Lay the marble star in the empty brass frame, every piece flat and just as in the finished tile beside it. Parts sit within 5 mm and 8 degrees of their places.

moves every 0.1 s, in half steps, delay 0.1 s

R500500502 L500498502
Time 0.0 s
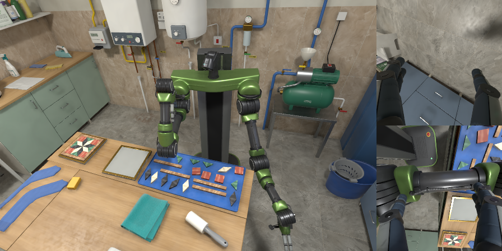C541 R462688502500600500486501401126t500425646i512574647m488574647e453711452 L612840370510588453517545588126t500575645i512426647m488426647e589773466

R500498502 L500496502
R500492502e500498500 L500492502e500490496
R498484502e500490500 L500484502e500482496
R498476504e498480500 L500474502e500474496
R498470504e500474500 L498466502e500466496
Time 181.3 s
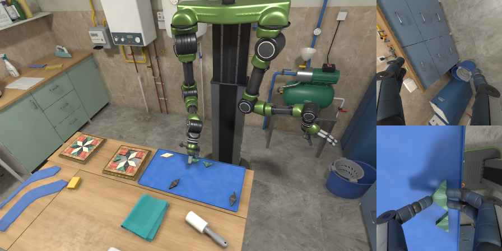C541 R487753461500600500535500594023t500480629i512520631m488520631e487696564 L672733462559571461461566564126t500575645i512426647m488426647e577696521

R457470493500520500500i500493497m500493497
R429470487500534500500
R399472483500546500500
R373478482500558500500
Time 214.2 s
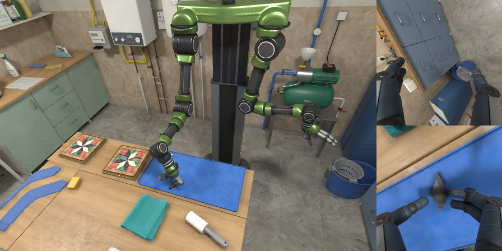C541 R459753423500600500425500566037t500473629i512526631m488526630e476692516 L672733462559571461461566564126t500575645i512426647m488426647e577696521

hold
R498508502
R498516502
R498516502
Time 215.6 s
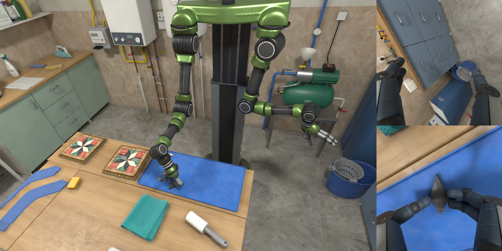C541 R458756423500600500425500566026t500478629i512521630m488521630e476692515 L672733462559571461461566564126t500575645i512426647m488426647e577696521

Rt500501500i500499500m500499500
Rt500503498i500497498m500497498
Rt500507496i500495497m500495497
Rt500508496i500494497m500494497
R500496502t500508496i500493497m500493497
R500492502
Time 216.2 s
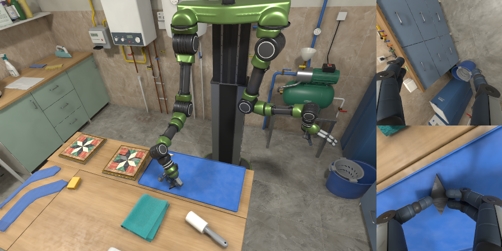C541 R458756423500600500425500566023t500480629i512520631m488521631e476692515 L672733462559571462461566564126t500575645i512426647m488426647e577696521

R500482502
R500472502
R494466506500502500500
R485466513500506500500
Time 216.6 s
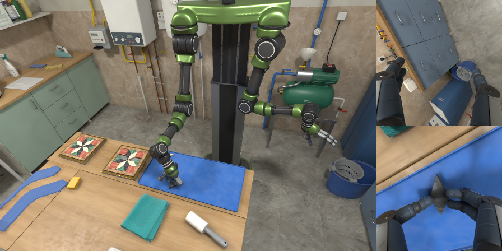C541 R458753423500600500425500566023t500480629i512520631m488520631e476692515 L672733462559571462461566564126t500575645i512426647m488426647e577696521

R464468528500512500500
R439468546500520500500
R412472564500528500500
R391478581500536500500
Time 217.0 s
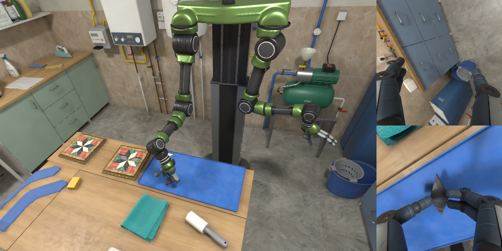C541 R452748428500600500430500571023t500480629i512520631m488520631e475693520 L672733462559571462461566564126t500575645i512426647m488426647e577696521

R376488592500540500500
R368494599500542500500
R366498599502544502500
R364498599502544502500
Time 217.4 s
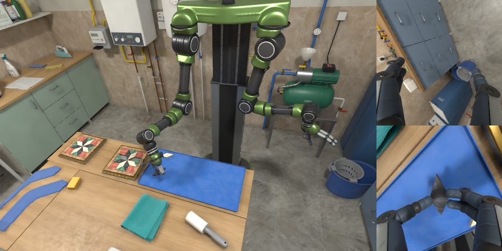C541 R431746443501600499447501585023t500480629i512520631m488520631e473695528 L672733462559571461461566564126t500575645i512426647m488426647e577696521

R366500599502544502500
R364500601500544502500
R372502597500542502500
R384504588500538502500
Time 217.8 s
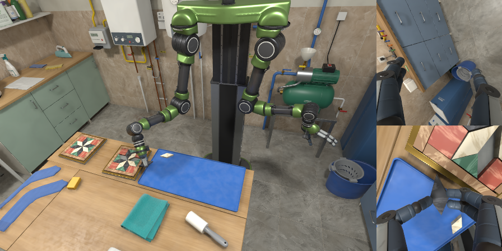C541 R409746459500600500470500596023t500480629i512520631m488520631e469695531 L672733462559571461461566564126t500575645i512426647m488426647e577696521

R405508572502532500500
R429508553502524500500
R454508535502516502500
R477510520
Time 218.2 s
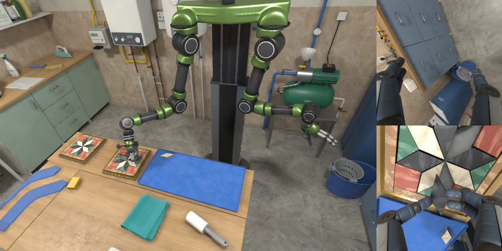C541 R394747470501600500488500599023t500480629i512520631m488520631e464694532 L672733463559571461461566564126t500575645i512426647m488426647e577696521

R493510509500504502500
hold
hold
hold
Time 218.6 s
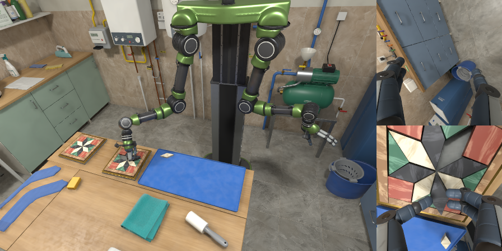C541 R392749471500600500490500600023t500480629i512520631m488520631e464694533 L672733462559571461461566564126t500575645i512426647m488426647e577696521

hold
hold
hold
R502498500
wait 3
R500500500500498500500
R500502500
R500504500
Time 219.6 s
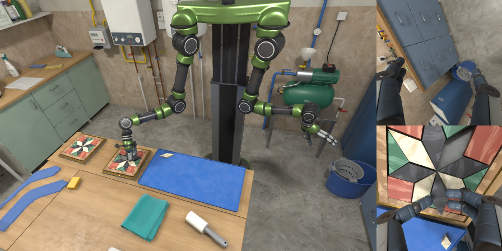C541 R392749471500600500490500599023t500480629i512520631m488520631e464694532 L672733462559571461461566564126t500575645i512426647m488426647e577696521

R502506500
R502510500
R502512502
R502514502500502500500
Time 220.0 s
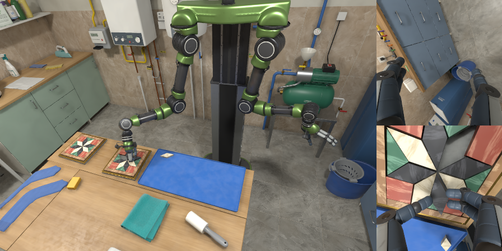C541 R392751471500600500489500599023t500480629i512520631m488520631e464694532 L672733462559571461461566564126t500575645i512426647m488426647e577696521

hold
hold
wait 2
R500496502t500504498i500496498m500496498
R500492502t500500501i500499500m500499500
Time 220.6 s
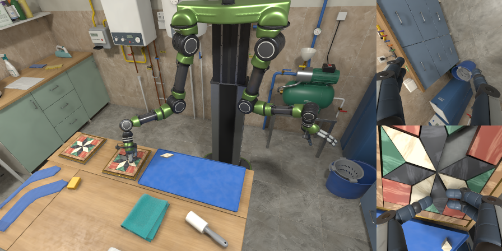C541 R392752471500600501490500600023t500480629i512520631m488520631e464694532 L672733462559571461461566564126t500575645i512426647m488426647e577696521

R500486502t500498500i500502500m500502500
R504480502t500497500i500503500m500503500
R516478503t500494500i500507500m500506500
R534478506500502500500t500494500
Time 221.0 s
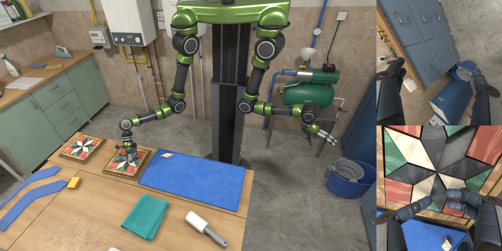C541 R392750471500600500490500600027t500478629i512521631m488522631e465694533 L672733462559571461461566564126t500575645i512426647m488426647e577696521

R563476508
R593476512
R623480516498502500500
R646488518498504500500
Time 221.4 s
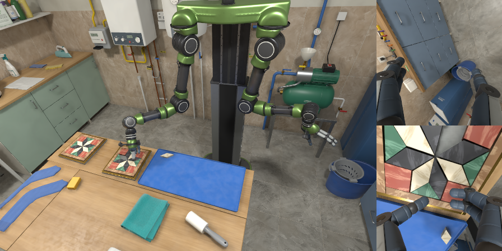C541 R402747472500600500491500600036t500473629i512526631m488526631e475697538 L672733462559571462461566564126t500575645i512426647m488426647e577696521

R658496520
R660502519500504500500
R646514520500504500500
R625524518500504498500
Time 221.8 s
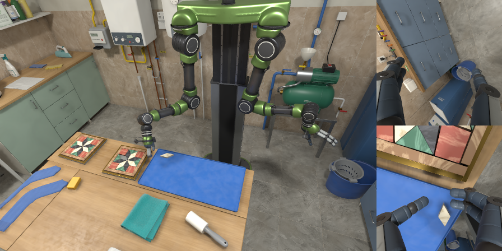C541 R424746475499600500493500600037t500473629i512526631m488526631e489698547 L672733462559571462461566564126t500575645i512426647m488426647e577696521

R595528514
R567528510500502498500
R536526506
R516522503
